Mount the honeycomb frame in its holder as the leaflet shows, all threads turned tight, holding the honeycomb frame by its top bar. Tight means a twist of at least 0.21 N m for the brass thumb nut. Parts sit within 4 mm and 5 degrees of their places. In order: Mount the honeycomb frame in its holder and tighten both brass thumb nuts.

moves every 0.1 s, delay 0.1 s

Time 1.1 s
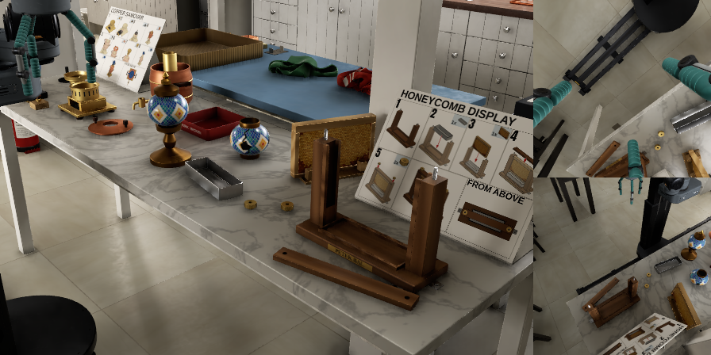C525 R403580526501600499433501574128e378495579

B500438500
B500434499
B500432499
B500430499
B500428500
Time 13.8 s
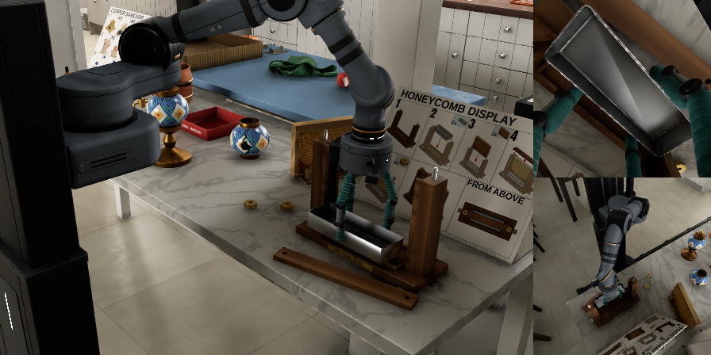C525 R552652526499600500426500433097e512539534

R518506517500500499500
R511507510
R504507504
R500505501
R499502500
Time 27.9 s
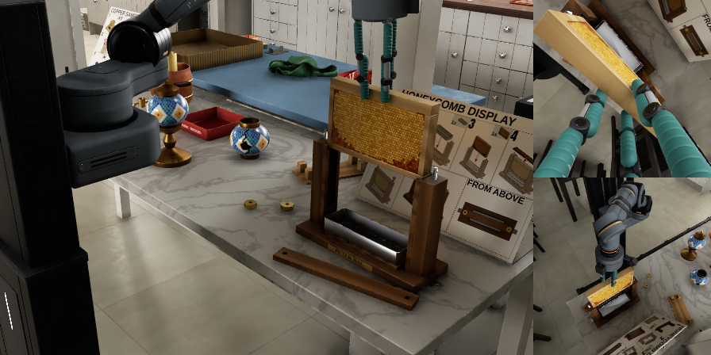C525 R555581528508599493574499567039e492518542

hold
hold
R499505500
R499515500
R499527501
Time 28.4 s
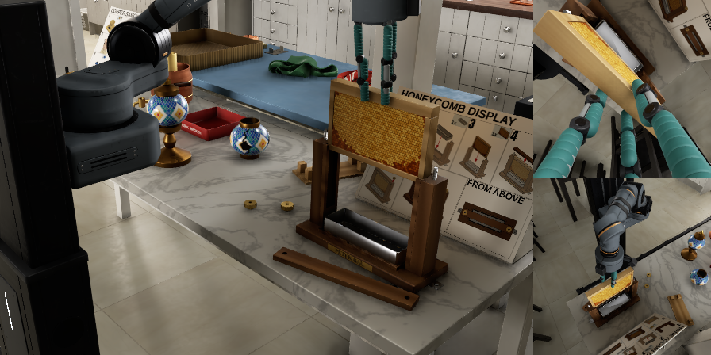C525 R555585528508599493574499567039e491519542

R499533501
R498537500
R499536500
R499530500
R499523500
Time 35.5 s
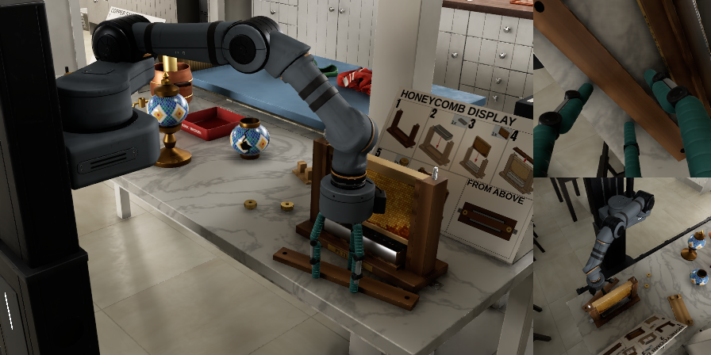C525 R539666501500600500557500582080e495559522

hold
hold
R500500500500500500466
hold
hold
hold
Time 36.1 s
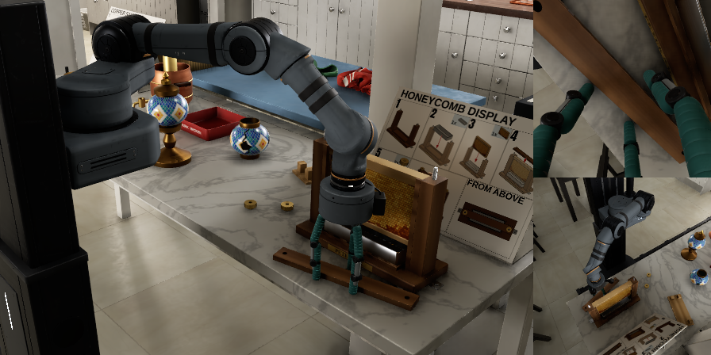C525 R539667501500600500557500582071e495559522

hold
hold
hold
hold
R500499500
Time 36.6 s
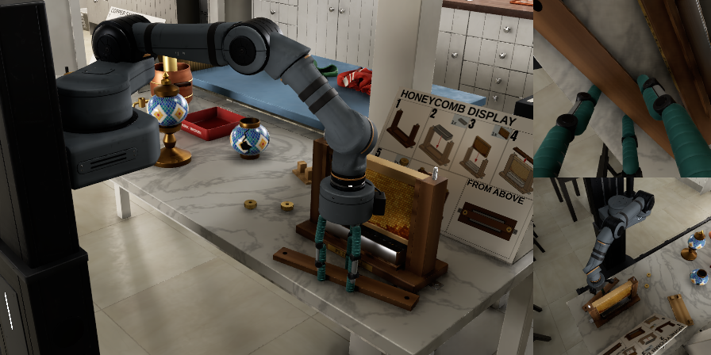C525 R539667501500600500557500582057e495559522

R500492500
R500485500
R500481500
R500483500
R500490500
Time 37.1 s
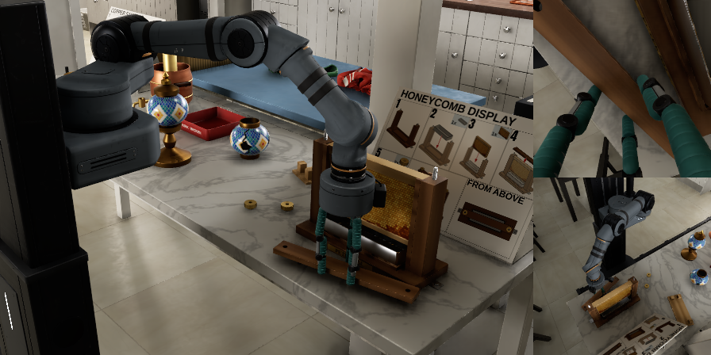C525 R539660501500600500557500582057e494554522

hold
hold
R501491501
R502480503500501500500
R502466506500502500500
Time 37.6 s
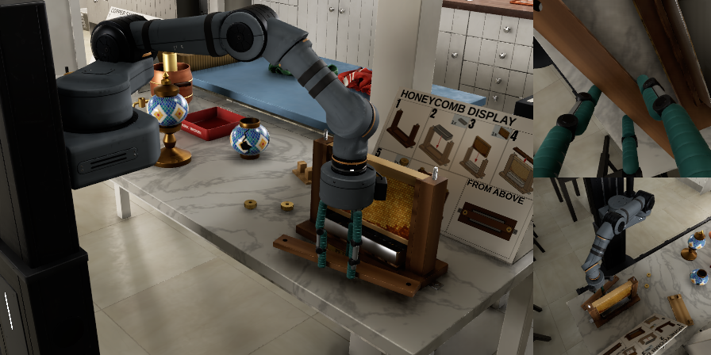C525 R539657501500600500557500582057e493551523

R503457509500503500500
R503450510500503501500
R504447511500503501500e495472510
R505446511500504501500e493473511
R506446513500504501500
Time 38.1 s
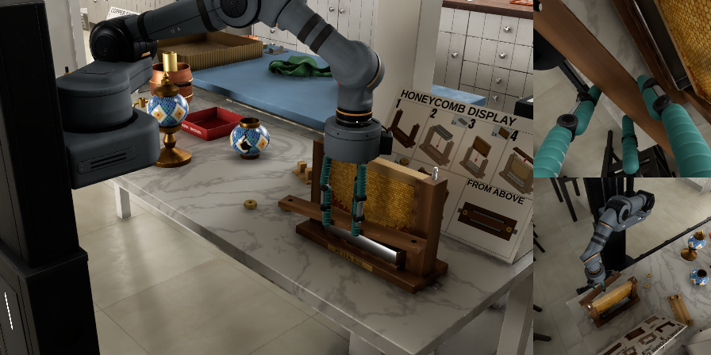C525 R541632506500600499562500579057e489535528

R508447515500504501500
R510449517500505500500
R512457518500505500500
R512465518501504500500
R512477516501504501500
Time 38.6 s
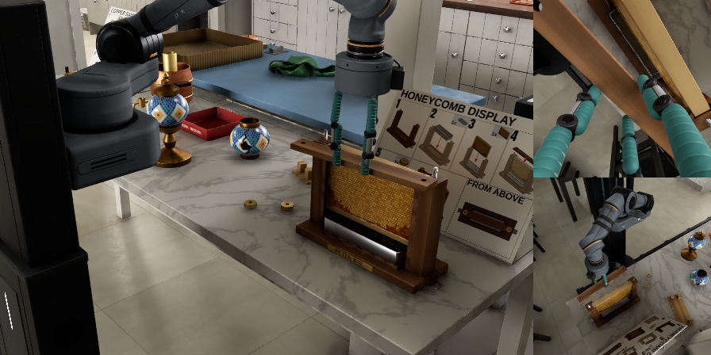C525 R545606515500600499568501573057e490524534

R511485514500503500500
R513488517500503500500
R515487521500504500500
R515491520500504500500
R512498515
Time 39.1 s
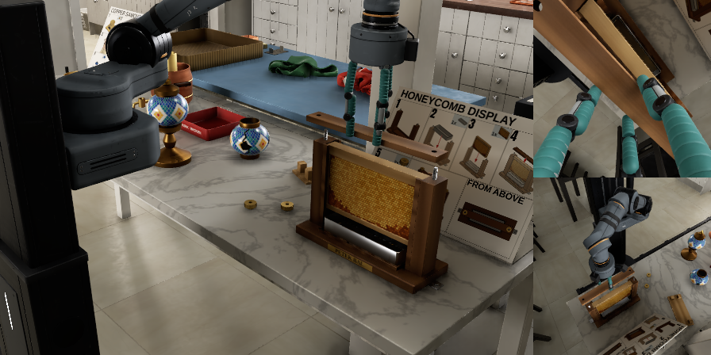C525 R552598524499600499573501568057e496524538

R507508509
R504516505
R502516502
R500511501
R500505500
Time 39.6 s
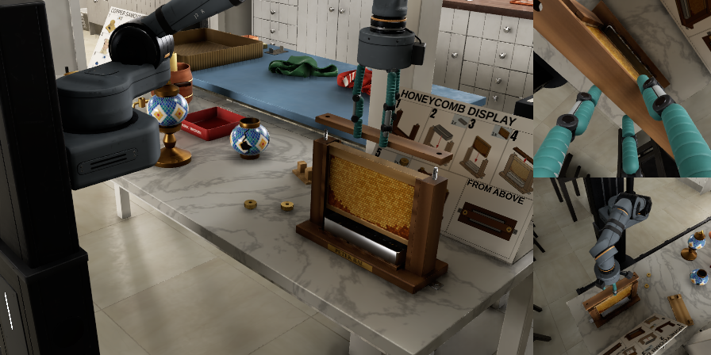C525 R555603528499600500574501567057e498527539

hold
hold
hold
R499500500500501499500
R498502499e495504501
R497504499501500500500
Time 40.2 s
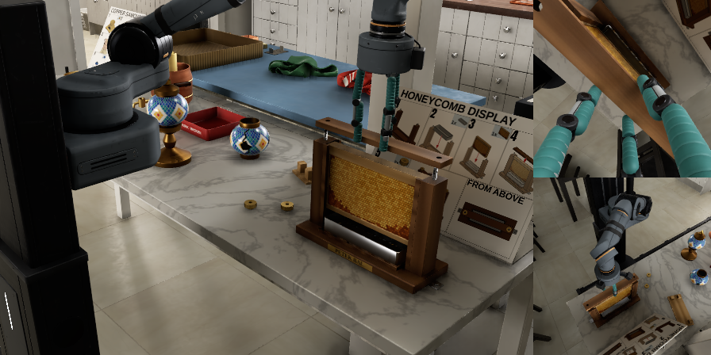C525 R555604528500600500574500567057e497528539

R498506500
R500506500500500500500
R500505500
R499505500
R500505500
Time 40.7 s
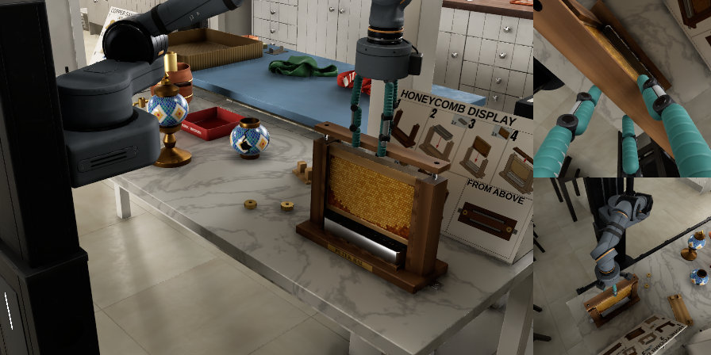C525 R554607528500600500574500567057e497530539

R500505500
R500505500
R500506500
R500506500
R500505500
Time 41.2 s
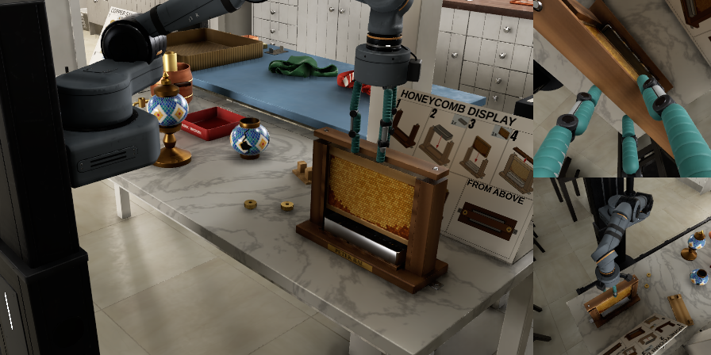C525 R554610528500600500574500567057e497531539

R500505500
R500504500
hold
hold
R500500500
hold
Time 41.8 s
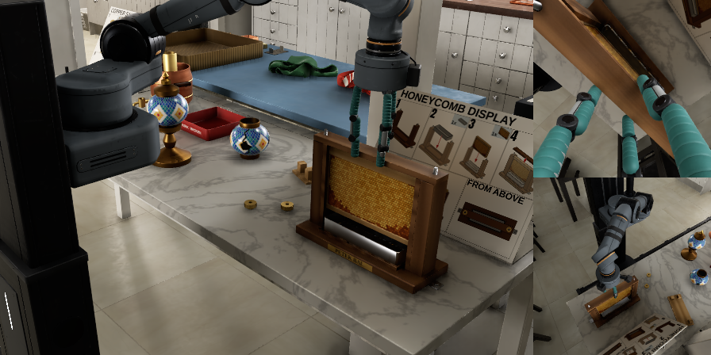C525 R555612528500600500574500567057e497532539

hold
hold
R500500500500500500520
hold
hold
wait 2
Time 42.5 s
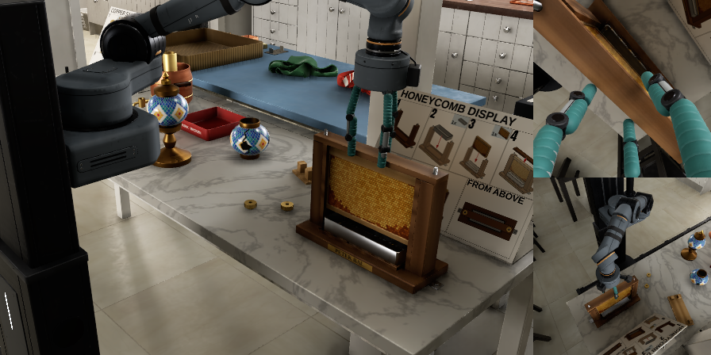C525 R554612528500600500574500567077e497532539

hold
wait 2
R500492500
R499483502500499500469
R493476510500495500500
R486475520500490500500
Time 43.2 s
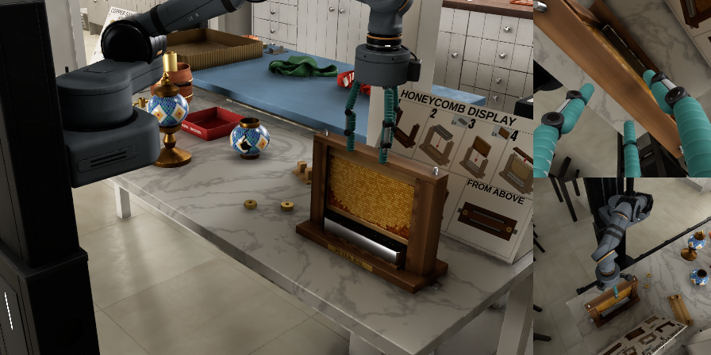C525 R554607528500600500573500568075e496528540

R478478532500483500500
R474484541500476500500
R473492545500471501500
R475500546500468501500
R479507541500468501500e481497521
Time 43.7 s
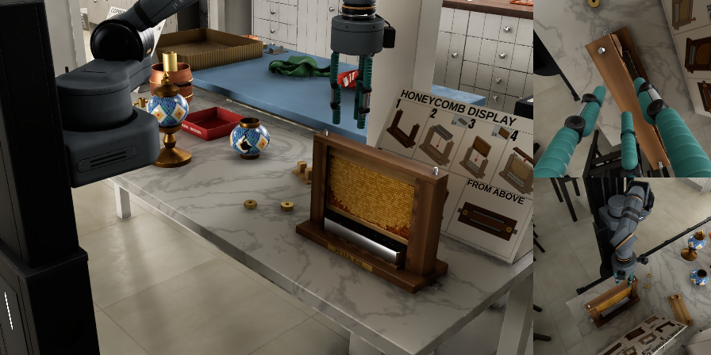C525 R542599548501600500540499592046e482519552

R483511535500471501500e484502518
R488510526500478500500
R492509518500483500500
R492513516500484501500
R491517519500481500500
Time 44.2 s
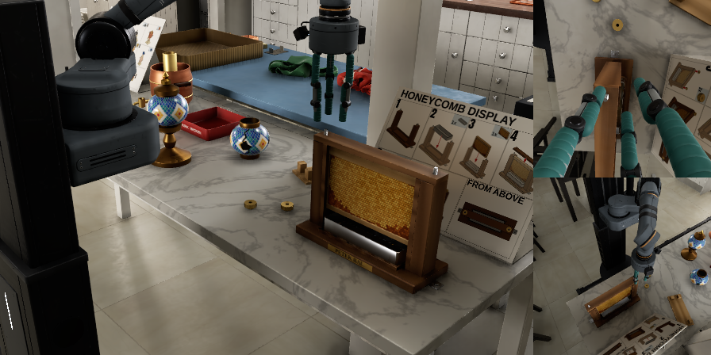C525 R535604563501600500497500600046e477520559

R486526524500476500500
R482535526500473500500
R480544522500474500500
R481547516501478500500
R480549511501483500500e494521505
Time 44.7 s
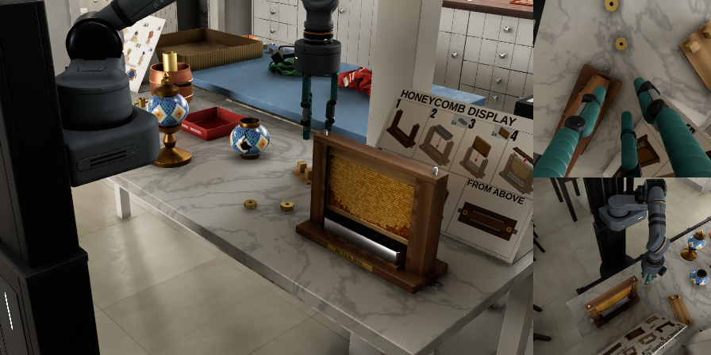C525 R526622575500600500453500588046e473526565

R481550506500487499500e494524504
R481551503500489500500e498525503
R483549501500491500500e500525502
R487543499500494500500
R491535499500496500500
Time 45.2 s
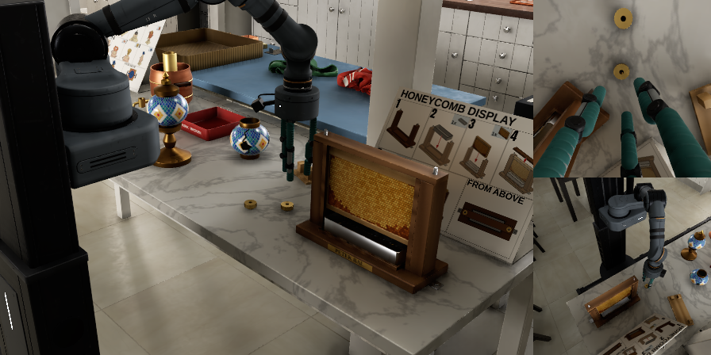C525 R517649578500600500435500576046e473539567

R495525500
R499515501
R501506500
hold
hold
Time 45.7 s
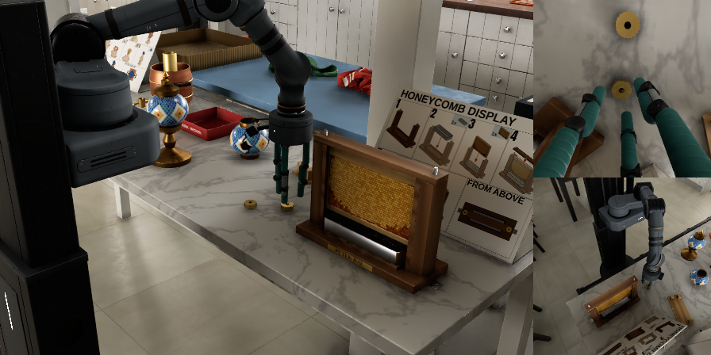C525 R515659577500600500433500574046e474544567

hold
R499508500
R498516500
R499518500
R500515500
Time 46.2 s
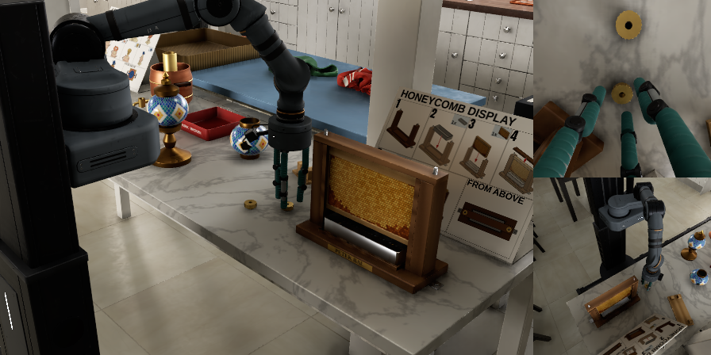C525 R515664577500600500433500574046e475548568

R500508500
hold
R500500501
R500500500501500500472
R500500500
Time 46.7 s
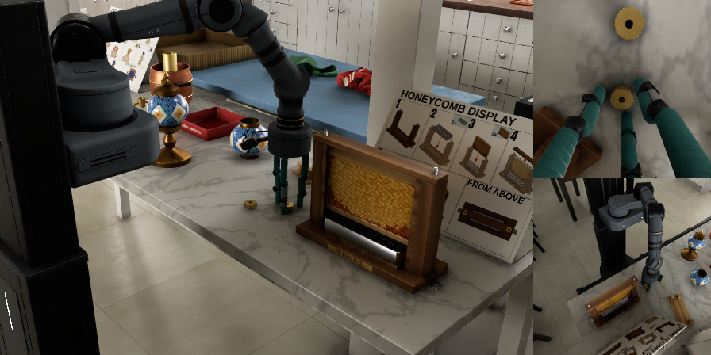C525 R515666578500600500433500574046e476549568

hold
hold
hold
hold
hold
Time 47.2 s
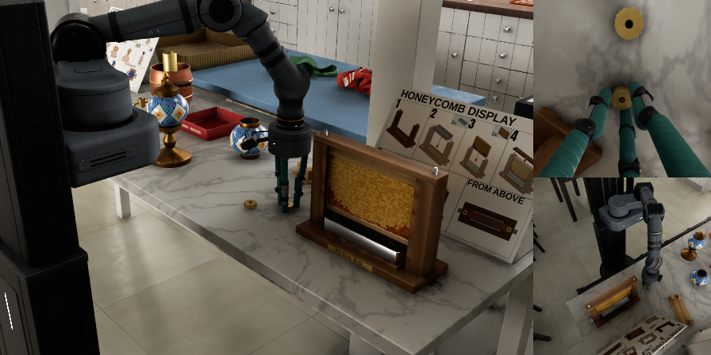C525 R515666577500600501433499574029e476549568

hold
R500499500
R500492500
R500485500
R500482500
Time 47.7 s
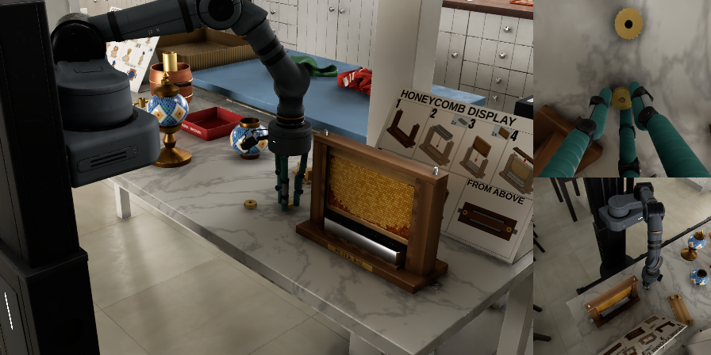C525 R515663578500600501433500574029e475547567

R499484500
R500491500
R500497500
hold
R500500500
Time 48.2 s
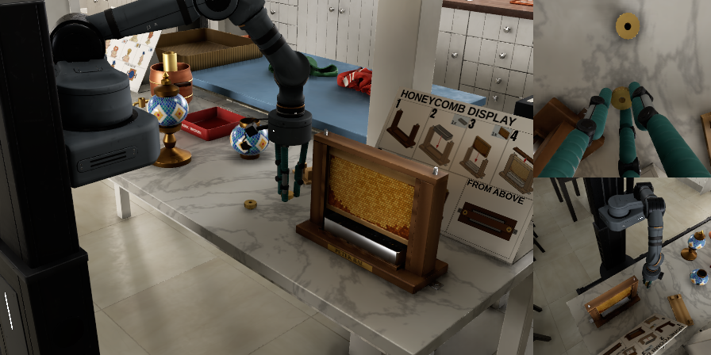C525 R515658577500600501433499574029e474543567

R500499499500499500500
R500491498499494500500
R501481496499487500500
R502468493500479500500e492478494
R503458490500472500500e488473491
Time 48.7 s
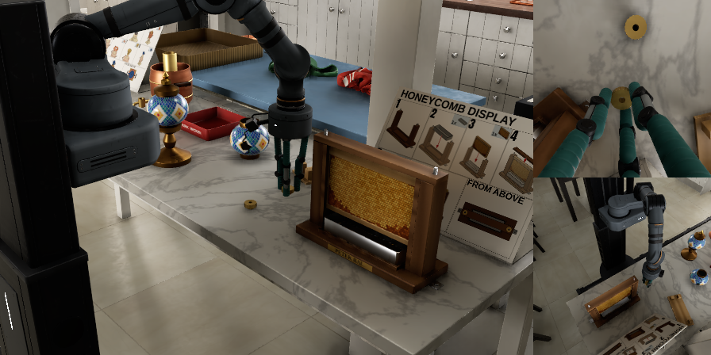C525 R515651576500600500421500561029e472538566

R504451489500467500500
R506448489500465500500
R507451490499467501500
R508454491499470501500
R506465493499477501500
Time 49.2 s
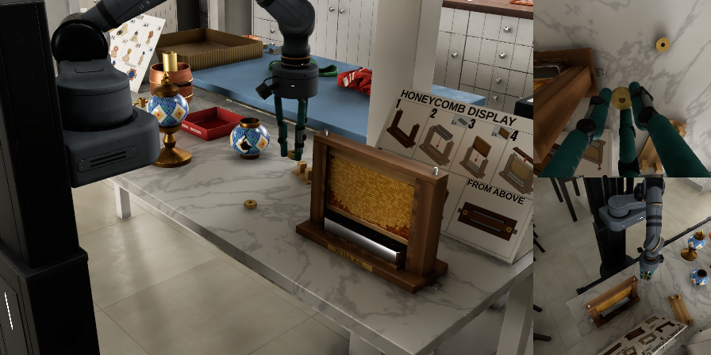C525 R518625570501600500400501506029e467522562

R505474495500483501500
R506477496500484500500
R508473495500482500500
R512465490500476500500
R517459486500470500500
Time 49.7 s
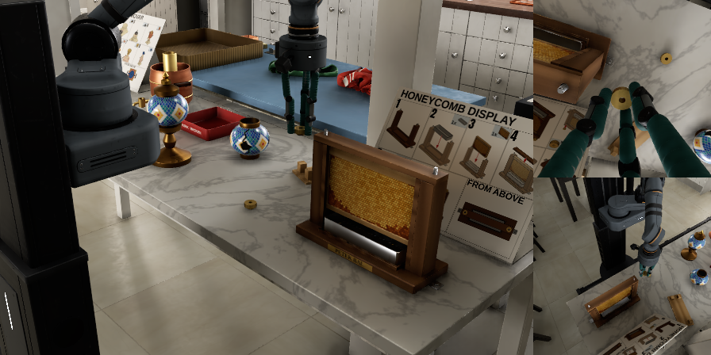C525 R522609567502600500405501469029e467514560

R522465482500470501500
R524477480500472501500e518500491
R521494483500479500500
R514508488500487500500
R506512494500494500500
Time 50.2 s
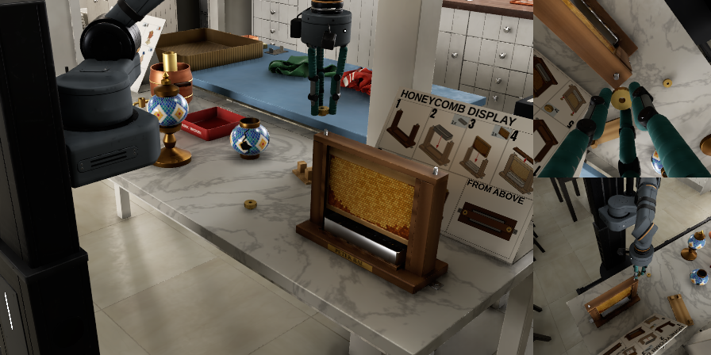C525 R532600558500600500426500432029e475514556

R502510499
hold
hold
hold
R500501499
R501501497
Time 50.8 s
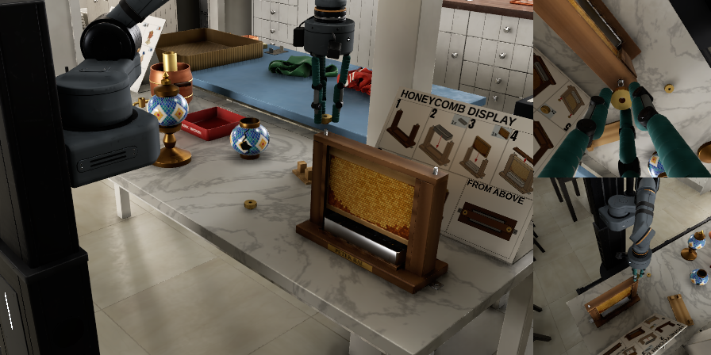C525 R533603558501600500427501431029e475515556

R501501495
R501501494
R500502495
R500502496
R501503497
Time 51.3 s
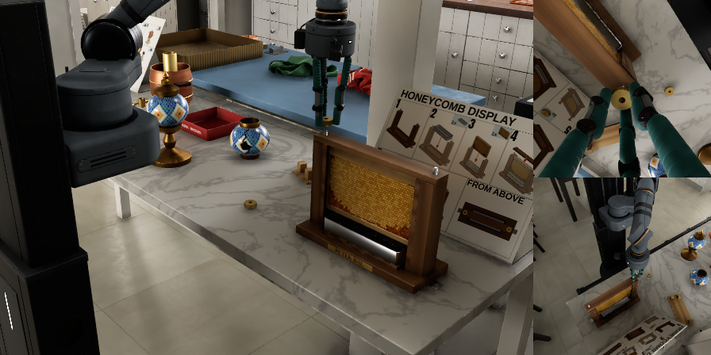C525 R533604555501600500427501431029e476515554

R501504499
R500505500
R500505500
R500505500
R500505500
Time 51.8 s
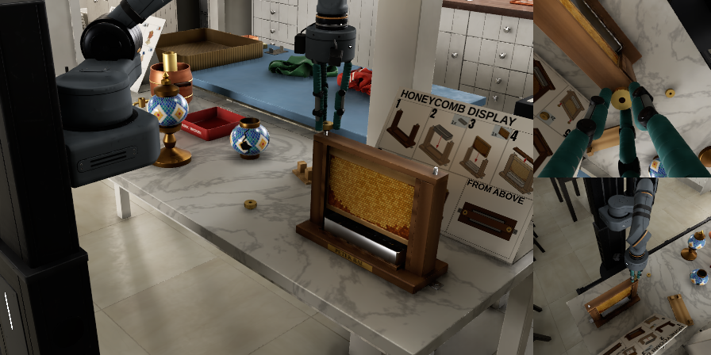C525 R533606555501600500427501431029e476516554

R500504500
hold
hold
R500501500500516500500
R500501500500533500500
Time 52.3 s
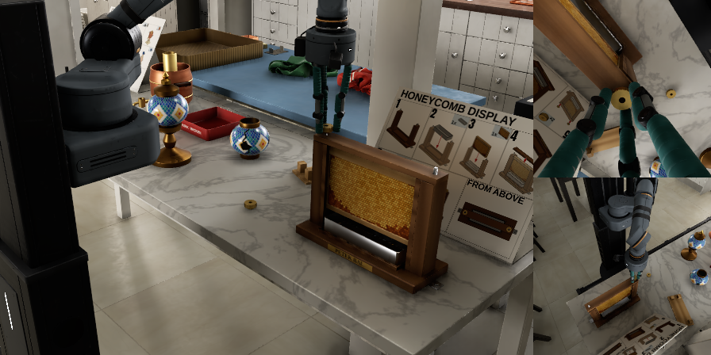C525 R533607555501600500422501438029e477516554

R500501500500545500500
R500501500500552500500
R500501500501555499500
R500501500501556499500
R500501500500555500500e498508499
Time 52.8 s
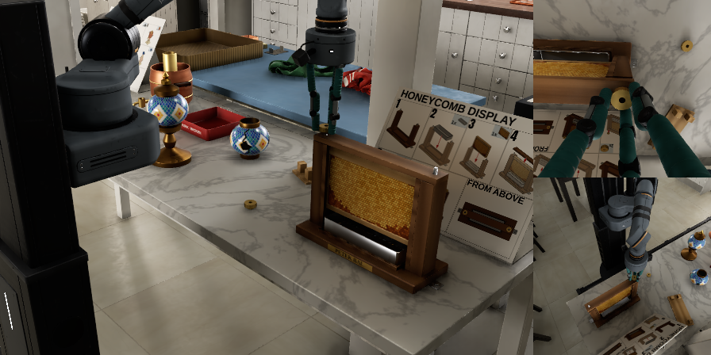C525 R533607555501600500403501526029e476517554

R500501500500555500500
R500501500501555500500
R500501500501555500500
R500501500501555500500
R500501500500556500500
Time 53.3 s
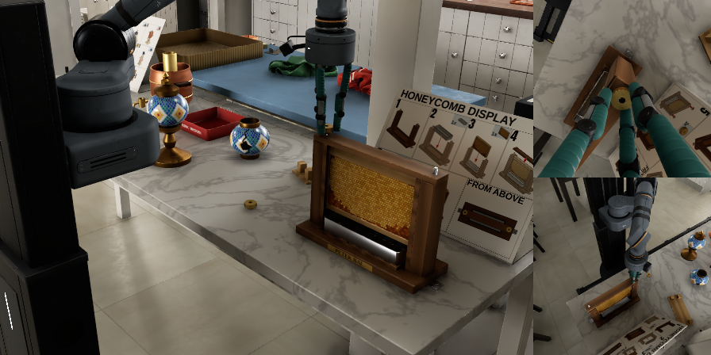C525 R533607555501600500472500596029e475519554

R500501500500556500500
R500501500501555500500e497509498
R500501500501555500500
R500501500500555500500
R500501500500555500500
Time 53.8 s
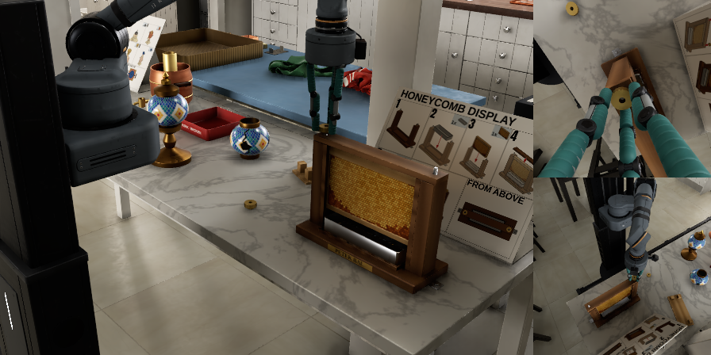C525 R533607555501600500567499574029e475522554

R500501500500555500500
R500501500500555500500e498506500
R500501500500555500500
R500501500500555500500
R500501500500555499500
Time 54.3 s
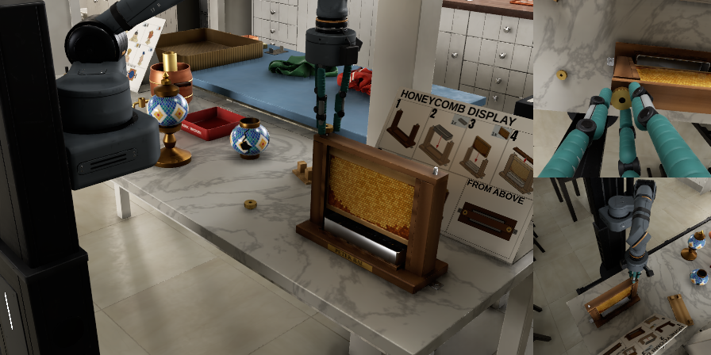C525 R533607555501600500598499481029e475524554

R500501500500555499500e497508499
R500501500501555500500
R500501500501555500500
R500501500500554500500
R500501500500546500500
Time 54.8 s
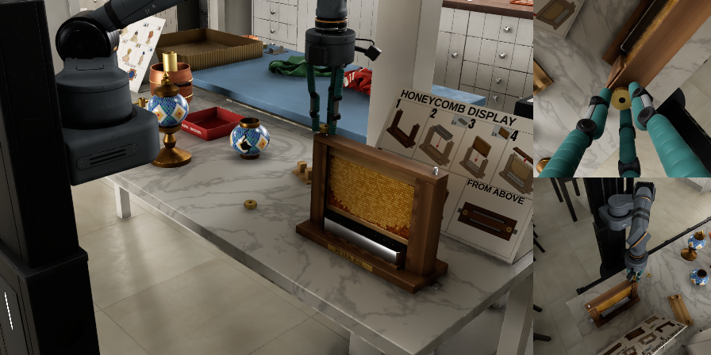C525 R533607555501600500535500406029e474527554

R500501500500535500500
R500501500500520500500
R500501500500507500500
hold
hold
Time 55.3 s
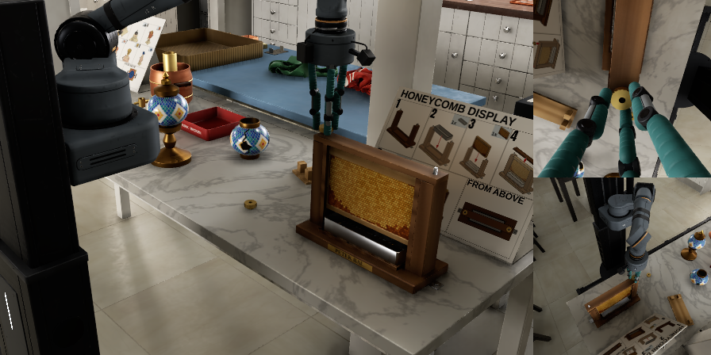C525 R533607555501600500502500400029e474528554

R500501500500500500510
hold
hold
hold
hold
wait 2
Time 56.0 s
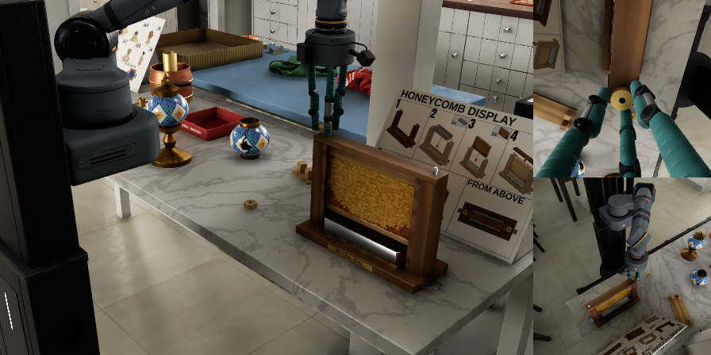C525 R533608555501600500502500400039e474528554

hold
R500500500500491500500
R500500500500477500500
R500500500500463500500e499499500
R500500500500454500500
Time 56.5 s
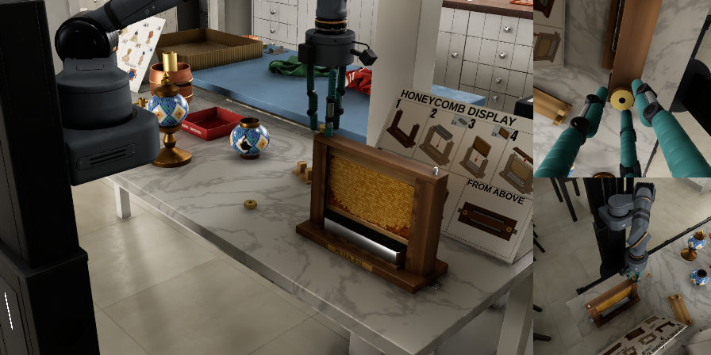C525 R533608555501600500524500403039e474527554

R500499500500450500500
R500499500500448500500
R500500500500447500500
R500500501500447500500e502497501
R500500500500448500500
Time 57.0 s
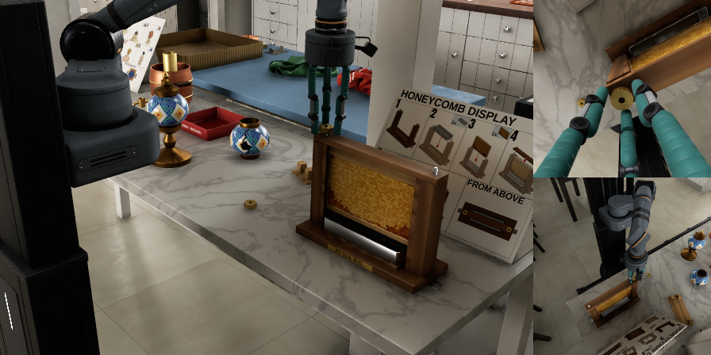C525 R533607555501600501593499463039e474525554

R500500500500448500500
R501499499500448500500
R500500500499447500500e500497501
R500500500500448500500
R499500500500448500500
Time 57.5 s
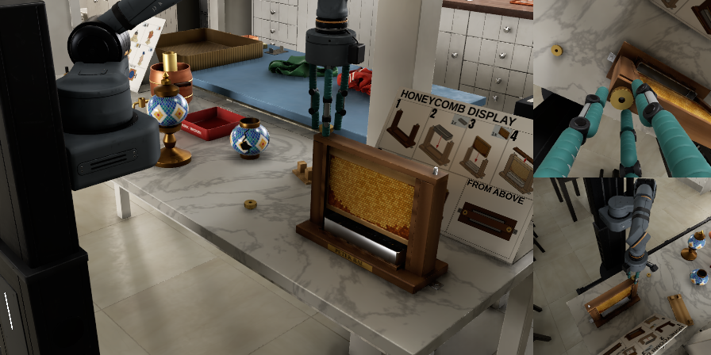C525 R533607555501600500583499556039e475522554

R500501499500448500500
R501500501500448500500e499500500
R500500500500448500500
R499500500500448500500
R500501499500448500500
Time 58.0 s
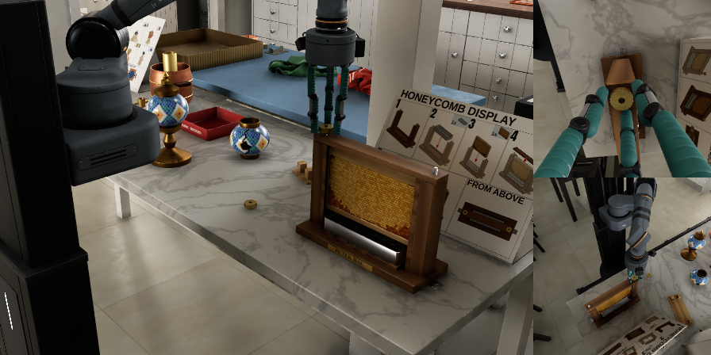C525 R533607555501600501501499600039e475521554

R501500500499447500500
R500500500499447500500
R499500501500448500500e499499500
R500500500500448500500
R500499500500448500500
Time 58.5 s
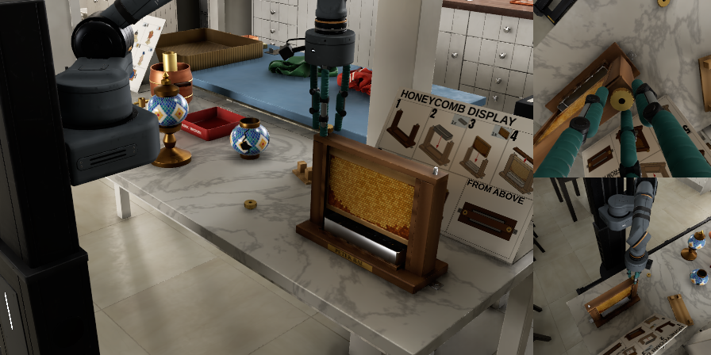C525 R533608555501600501417501556039e475519554

R501500500500448500500
R500500500499448500500
R500500500499456500500
R499500500500470500500
R500500500500484500500
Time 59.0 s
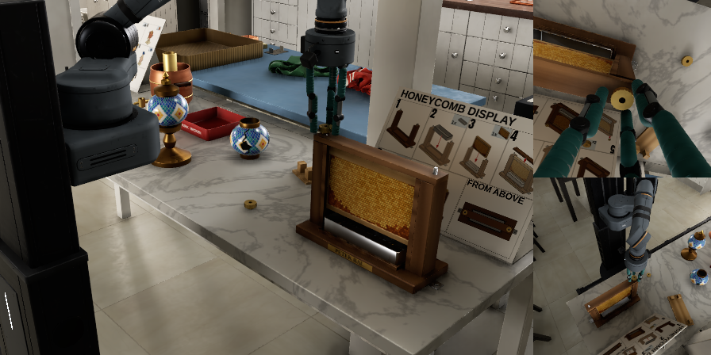C525 R533608555501600500404501472039e476517554

hold
R500500500
hold
R500500500500500500479
hold
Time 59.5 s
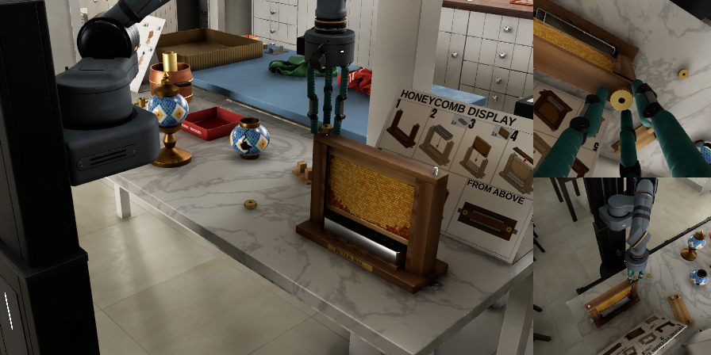C525 R533608555501600500407502463038e476516554

hold
hold
hold
hold
R500500500500508500500e501503500
